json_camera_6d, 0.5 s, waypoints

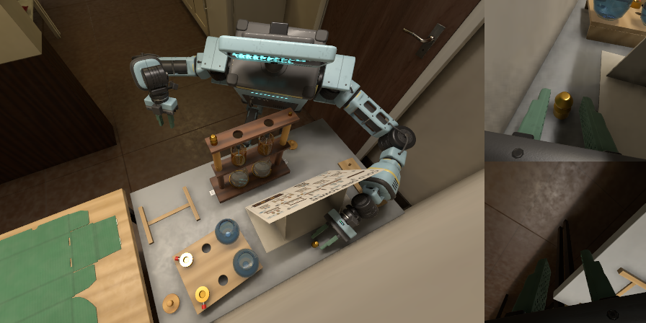R -315 -158 926, -6 65 76, 97 22 -12, 38. L 282 294 818, -76 64 10, -53 -70 48, 36. Base. Camera 1604, 0 -52 -86
{"right": {"position": [-0.315, -0.158, 0.926], "rotation": [0.245, -0.728, 0.640, 0.968, 0.223, -0.117], "gripper": 0.038}, "left": {"position": [0.282, 0.294, 0.818], "rotation": [-0.381, -0.313, -0.870, -0.529, -0.698, 0.483], "gripper": 0.036}, "base": [0.000, 0.000, 0.000]}

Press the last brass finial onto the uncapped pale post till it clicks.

{"right": {"position": [-0.315, -0.157, 0.926], "rotation": [0.245, -0.728, 0.640, 0.968, 0.222, -0.118], "gripper": 0.038}, "left": {"position": [0.273, 0.307, 0.826], "rotation": [-0.400, -0.303, -0.865, -0.543, -0.682, 0.490], "gripper": 0.036}, "base": [0.000, 0.000, 0.000]}
